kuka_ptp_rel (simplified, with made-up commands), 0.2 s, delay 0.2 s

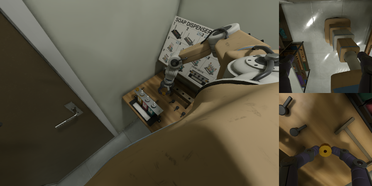R joints 72 66 -116 91 -47 -9 68, 290 -480 941, 1 0 -100, 71 71 0, 20, tips 0 -19 146, 0 18 146. L joints 142 21 -121 96 -84 56 -119, 332 230 1363, -18 0 -98, 0 -100 0, 126, tips 0 75 146, 0 -74 147. Torso joints 726. Base. Head -40 55. Camera 71 -49 1585, 44 -37 -82, -64 -77 0

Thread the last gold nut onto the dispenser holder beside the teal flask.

R: PTP_REL {A1 3.26, A2 1.87, A3 1.01, A4 11.61, A5 -5.87, A6 -3.33, A7 -3.17}
R: GRIP(5.6)
L: PTP_REL {A1 -0.03, A2 -0.06, A3 -0.05, A4 -0.09, A5 0.00, A6 0.02, A7 -0.06}
